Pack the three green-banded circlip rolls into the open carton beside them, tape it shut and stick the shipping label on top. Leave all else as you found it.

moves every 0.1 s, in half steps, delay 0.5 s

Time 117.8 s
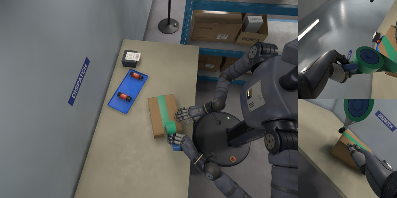C565 R555770339478598498403478490030t555604574i527643597m505654601r482645598l460623585e623758409 L519713292420552529510559420016t513471624i521441624m504439625r488444621l471442609e616697202

L503516480505500502500
Lt507464484i498516493l502501500
hold
hold
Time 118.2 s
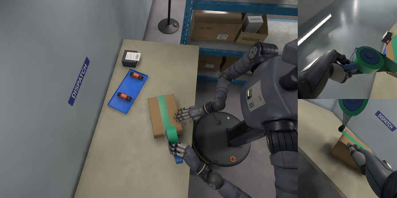C565 R555769338478598498403478490030t555604574i527643597m504654601r482645598l460623585e623758409 L521716282418547532516573433016t513471624i522441624m504439625r488445621l472442609e627704203

L501498502
Rm500496505 L501498502504500498500t508464484l501502499
L502506499506500499500
L500520496511500499500
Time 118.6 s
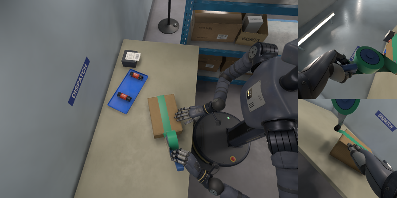C565 R554770338478598498403478490030t555604574i527643597m504654601r482645598l460623585e623758409 L521720276417546533516575436016t513471624i523441624m504439625r488445621l472442609e631703203

L499528494514500497500
L500526496514498497500
L498516505515492494500
Rm501496505 L499504519515486490500
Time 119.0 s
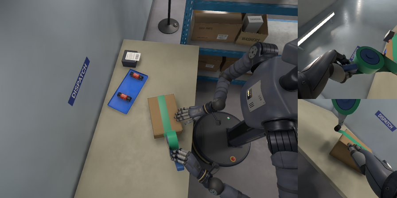C565 R555770338478598498403478490030t555604574i527643597m504654601r482645598l460623585e623758409 L521720277418546533517575436016t513471624i523441624m504439625r488445621l472442609e630704203

L499496523514484488500
Rm501496504 L499496521513486491500
Rm501494505 L499504516508492494500t510463484l502501500
Rm503495505 L500514509
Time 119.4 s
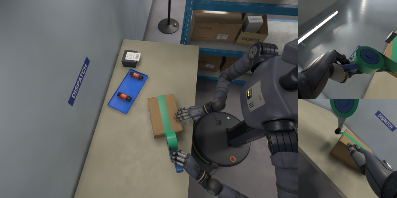C565 R555769338478598498403478490030t555604574i527643597m504654602r482645598l460623585e623758409 L521725276418545536518580443016t514471624i523441624m504439625r488445621l472442609e631708205

Rm505496504 L499520507
L499524507500500500500t512463484m500510496
L499522507
Rm507496504 L500514504
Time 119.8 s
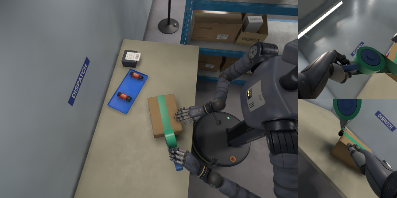C565 R555769339478598498403478491030t555604574i527643597m503654602r482645598l460623585e623758409 L521725279418547532530583453016t512472624i522442624m504439625r488445621l472441609e635722212

Rm507496505
Rm508495505
Rm509496505 Li498517493r500502499
R501506497
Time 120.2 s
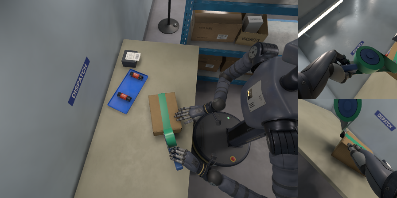C565 R555769339478598498403478491029t555604574i527643597m501653602r482645598l460623585e623758409 L521728280418548531531583454016t513471624i523442624m504439625r488445621l473442609e635725214

R501512497500496500500m509496504
R499516498501496502500 L497502506
R499518498501496502500r500500499 L493498513501504497500
R499516498m508494506 L490496516502506499500
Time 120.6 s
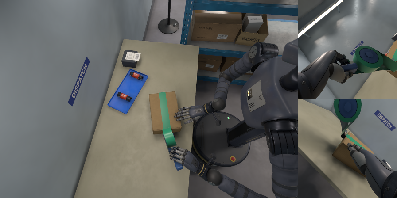C565 R555769339478598498403478492029t555604574i527643597m501653602r482645598l460623585e623758409 L521729281418548531531583454016t514471624i523441624m504439625r488446621l473442609e635725214

Rm509494507r500499501 L488496515502506499500
L489496517502506499500
Rm509493508 L489496517504506498500t512463484l500501500
Ri501498502 L492504515504504498500
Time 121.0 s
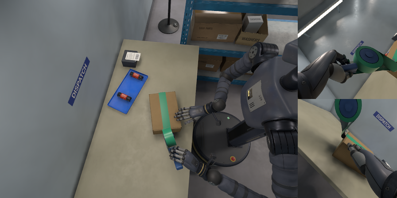C565 R554771339475597498404475492030t555604574i527644596m503654600r482645597l460623585e624758410 L520729281418548531531583454016t514471624i523441624m504439625r487445621l473442609e635725214

Rr500498502 L496516513
Rm510493508r500498503 L499526512502502499500
Ri501498502r501498503 L499530512501502497500t514462483r501504498l501503499
Rm510491509 L498528510
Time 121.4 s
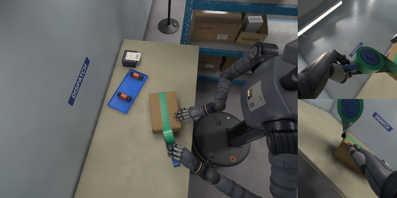C565 R554771339473596498404473492031t555604574i526644596m503655600r482646596l460623585e625758411 L518726284419548535528583452016t513472624i523442624m504439625r487445621l473441609e630723213

Ri502498502m510489510r503498502
Ri502498503 Lt511464484i497519492r500503499
Ri502498503m510492507r504499501
Ri502499502m510492508
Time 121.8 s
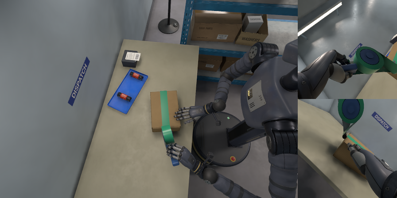C565 R554771339473596498404473493031t555604574i526644596m504655600r480646597l460623585e625758411 L517728285419547536527583452016t514471624i523441625m504439625r487445621l473442609e628723213

L499510507499504498500
Ri502499501m510491508 L495506507498508501500
Rm510491509r503499502 L488502506497514504500
Ri502500500 L483496507497520506500
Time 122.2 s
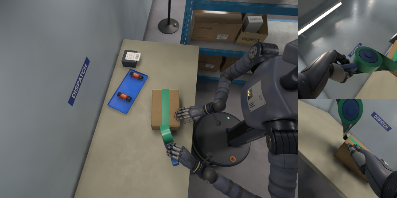C565 R554771339473596498404472494030t555604574i526643597m504654601r481645598l460623585e626758411 L517729285419547536528583452015t515470624i522440625m504439625r487445621l473443609e628724213

Rm510491509r503499501 L479492504496524509500
L478488500494524510500
Ri501498502m510490510 L480488497494524510500i498520491r501502499l500500501
Ri500498501r500498501 L485494497497520506500
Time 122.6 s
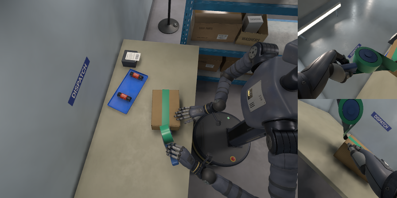C565 R554771339473596498404473494030t555604574i526644597m504654601r482645597l460623585e626758411 L516729286420547538525583450016t515470624i521440625m504439625r487445621l473443609e627722212

Rm507490510r499498502 L490504498500512504500
Rm506490510r498498502 L496516502501506502500i501519492r500503499l500499500
Ri498498502m505489510r498497503 L501522502
Ri498499501r497498502 L502520504
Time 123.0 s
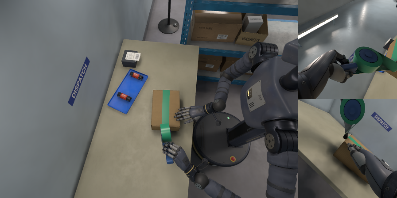C565 R554771339473596498404473493031t555604574i528644596m506654601r485645597l460623585e626758411 L512726287424543548510581443016t516470624i521440625m504439625r487446621l473443609e615710207

Rm505489510r497498503 Lt509465484i500520491r501500500
R502512499501496493500i499499501r498498503
Rm506489511r498499502
Rm506489511r498499501 Lm501510496r500501499
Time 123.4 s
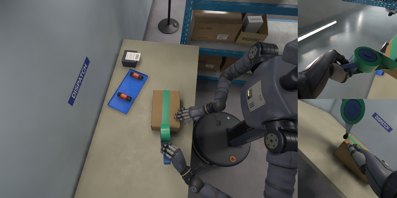C565 R554771339473596498404473492030t555604574i528643596m507654601r485645597l460623585e625758411 L511727286427541554502581441015t516470624i519439625m504439625r487446621l473442610e610707206

Rr498500500 L498508505
Rm506490510 L493498499499502498500
Ri500500501 L488488490498504496500t508465484r500503499
Rr499500500 L485482485498504496500
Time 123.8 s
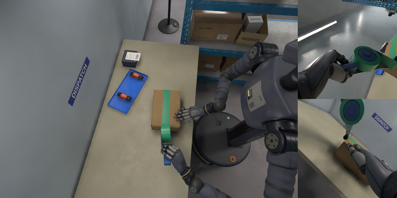C565 R554771339472596498404472492029t555604574i526643597m505653602r483644598l460623585e625758411 L511728286427541554502581441015t516470624i520439625m504439625r488445621l473442609e610707207

Ri500499502m506489511r499500499 L487482484499504498500
L495496494t507465484r501500500
Rr499499500 L497508504
Rm505489511r500499501 L499512507
Rr501500501 L498510505t507465484r500503499
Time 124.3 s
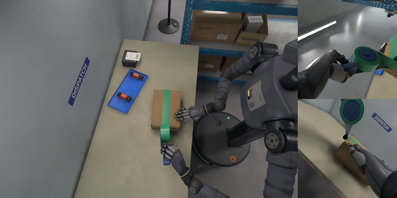C565 R554771339472596498404472492030t555604574i526643597m505654601r482645598l460623585e625758411 L510727285428543555502580440015t517470624i520439625m504439625r487446620l473442609e609706206

Ri499499501r501500500 L501506502
Rm504489511r500500501 L500502500
Lt506465484r500501499
Rm504488511
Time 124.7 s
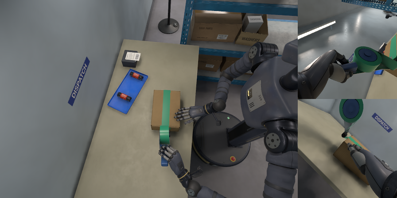C565 R554771339472596498404472491030t555604574i527643597m506654601r482645597l460623585e625758411 L508727284430544556501579439015t516470624i520439625m504439625r488445621l473442609e608704206

Rr500499500 L498498501501502502500
Rm503488511r501497503 L498496510497510508500r501503499l498501499
Rr501496504 L497496520493516513500
Rm503489511r500501498 L498500522497510506500
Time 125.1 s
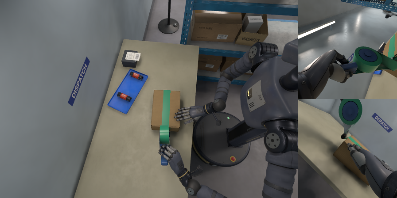C565 R554771339472596497404472491030t555604574i527643597m505654602r482645597l460623585e625758411 L508728285429544556501579439015t516470624i520439625m504439625r487445621l473442609e607706207

Ri499500500m503489511 L500504518503498496500l501500500
Ri500500499r500502496 L503504514507494492500
Rm502489511r500501497 L504504512507494492500l500500501
Ri500500499r500501496
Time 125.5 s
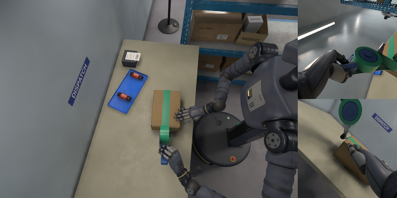C565 R554771339472596498404472491029t555604574i527643597m505653602r482644599l460623585e625758411 L508728286430543557497578438015t515470624i520439625m504439625r487445621l472442609e606706207

L499500503
Rr501499499 Li500518492l499500500
Ri500500501r500500501
hold
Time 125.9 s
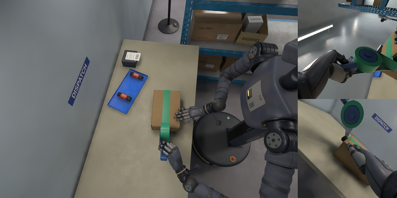C565 R554771339472596498404472491029t555604574i527643597m505653602r482644599l460623585e625758411 L508729290431543558496578437016t515470624i520439625m504439625r488445621l472442609e605708208

hold
L499498503
hold
L498498501t509464484l501501499
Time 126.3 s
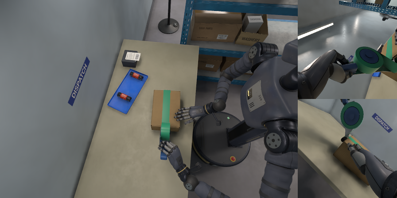C565 R554771339472596498404472491030t555604574i527643596m505654602r482645596l460623585e625758411 L508729291431544557498578438016t514471624i521440624m504439625r488445621l471442610e605708208

hold
hold
L500504500507496496500
Rm502488512 L500510500508492494500
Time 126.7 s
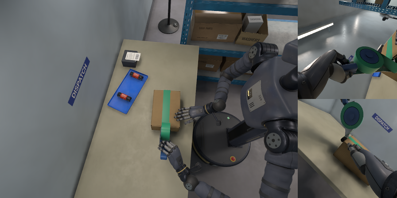C565 R554771339472596498404472491030t555604574i527643597m505654602r482645597l460623585e625758411 L508729291431544557498578438016t514471624i522441624m504439625r488445621l470441610e605708208

L501514502507492492500
L499510503507492492500
L499506503
hold
Rm502487512 Lt511463484i498516493r500503498l501502500
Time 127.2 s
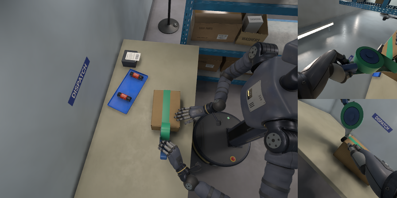C565 R554771339472596498404472491030t555604574i527643597m505654602r482645597l460623585e625758411 L508729291430544557499579439016t515471624i522441624m504439625r488445621l471442609e605709209

hold
Ri501500500
L500494509499502503500
L500490518489506506500
